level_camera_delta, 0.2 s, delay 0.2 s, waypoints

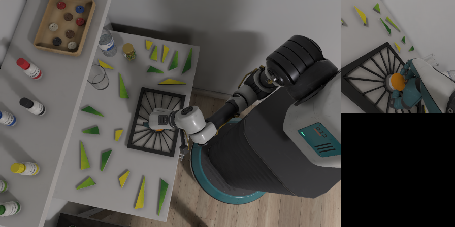R -52 1010 212, -6 98 18, -100 -6 2, 25, tips 16 19 107, 16 74 107, 6 45 63, -10 43 56, -22 41 51. Base. Camera 1038, -1 97 25, 100 1 0

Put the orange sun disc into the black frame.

R500501500500500499486t500506498i501493498m500500500r500500500l500500500 B500500500
